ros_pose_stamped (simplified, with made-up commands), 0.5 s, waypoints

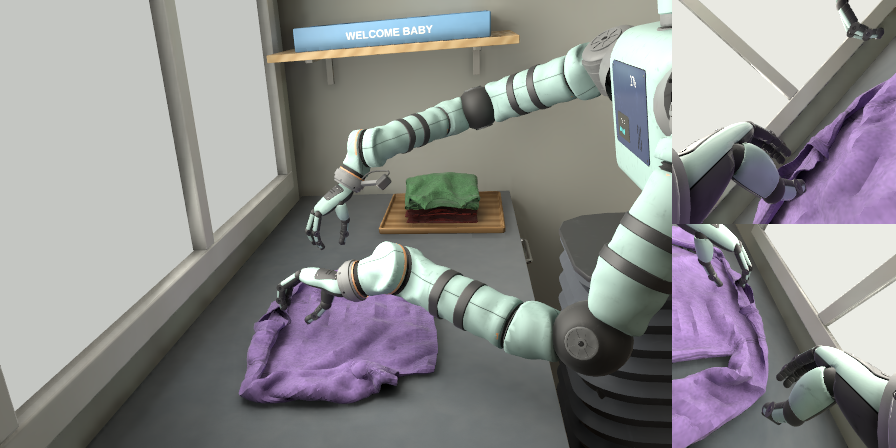R 609 -150 865, 1 0 -100, 86 50 1, 31, tips 13 18 105, 18 61 105, 3 62 105. L 618 90 834, 55 -9 -83, -82 14 -56, 32, tips 13 -17 104, 17 -62 105, 4 -62 105. Base. Camera 339 958 1290, 21 -92 -32, -98 -20 -9
right_pose: {position: {x: 0.6087, y: -0.1500, z: 0.8645}, orientation: {x: 0.499, y: 0.867, z: 0.002, w: 0.002}}
right_gripper: {position: 0.0313}
right_thumb: {thumb_x: 0.0129, thumb_y: 0.0177, thumb_z: 0.1047}
right_index: {index_x: 0.0178, index_y: 0.0613, index_z: 0.1053}
right_middle: {middle_x: 0.0035, middle_y: 0.0620, middle_z: 0.1050}
left_pose: {position: {x: 0.6184, y: 0.0897, z: 0.8344}, orientation: {x: -0.616, y: 0.732, z: -0.223, w: 0.189}}
left_gripper: {position: 0.0325}
left_thumb: {thumb_x: 0.0128, thumb_y: -0.0168, thumb_z: 0.1043}
left_index: {index_x: 0.0174, index_y: -0.0620, index_z: 0.1051}
left_middle: {middle_x: 0.0036, middle_y: -0.0617, middle_z: 0.1052}
base: {forward: 0.0000, left: 0.0000, turn_left: 0.000}

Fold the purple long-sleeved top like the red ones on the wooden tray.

right_pose: {position: {x: 0.6088, y: -0.1499, z: 0.8647}, orientation: {x: 0.499, y: 0.867, z: 0.002, w: 0.003}}
right_gripper: {position: 0.0317}
right_thumb: {thumb_x: 0.0131, thumb_y: 0.0174, thumb_z: 0.1047}
right_index: {index_x: 0.0178, index_y: 0.0617, index_z: 0.1055}
right_middle: {middle_x: 0.0035, middle_y: 0.0620, middle_z: 0.1054}
left_pose: {position: {x: 0.6428, y: 0.0944, z: 0.8124}, orientation: {x: -0.598, y: 0.710, z: -0.285, w: 0.240}}
left_gripper: {position: 0.0323}
left_thumb: {thumb_x: 0.0127, thumb_y: -0.0171, thumb_z: 0.1043}
left_index: {index_x: 0.0174, index_y: -0.0615, index_z: 0.1051}
left_middle: {middle_x: 0.0036, middle_y: -0.0613, middle_z: 0.1052}
base: {forward: 0.0001, left: 0.0000, turn_left: 0.000}
